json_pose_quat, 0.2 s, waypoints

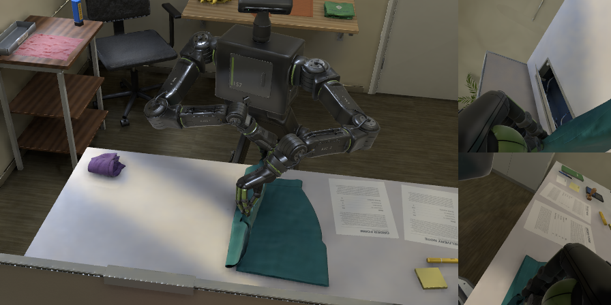R 214 125 868, -21 -6 -98, -26 97 0, 0, tips 13 39 125, 21 48 125, 3 51 126, -13 47 122, -28 49 109. L 627 226 972, 42 12 -90, -42 90 -7, 0, tips 14 -47 123, 23 -56 127, 4 -45 124, -13 -47 122, -28 -49 109. Base. Camera 1703 622 2027, -74 -32 -60, -42 91 4
{"right": {"position": [0.214, 0.125, 0.868], "rotation": [0.107, 0.131, -0.985, 0.016], "gripper": 0.000, "thumb": [0.013, 0.039, 0.125], "index": [0.021, 0.048, 0.125], "middle": [0.003, 0.051, 0.126], "ring": [-0.013, 0.047, 0.122], "little": [-0.028, 0.049, 0.109]}, "left": {"position": [0.627, 0.226, 0.972], "rotation": [0.223, -0.219, 0.950, 0.013], "gripper": 0.000, "thumb": [0.014, -0.047, 0.123], "index": [0.023, -0.056, 0.127], "middle": [0.004, -0.045, 0.124], "ring": [-0.013, -0.047, 0.122], "little": [-0.028, -0.049, 0.109]}, "base": [0.000, 0.000, 0.000]}

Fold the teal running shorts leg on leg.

{"right": {"position": [0.210, 0.139, 0.867], "rotation": [0.107, 0.131, -0.986, 0.015], "thumb": [0.023, 0.089, 0.091], "index": [0.017, 0.021, 0.109], "middle": [0.005, 0.036, 0.117], "ring": [-0.013, 0.048, 0.122], "little": [-0.027, 0.050, 0.109]}, "left": {"position": [0.623, 0.242, 0.973], "rotation": [0.222, -0.219, 0.950, 0.014], "thumb": [0.023, -0.090, 0.092], "index": [0.018, -0.021, 0.109], "middle": [0.005, -0.036, 0.117]}}
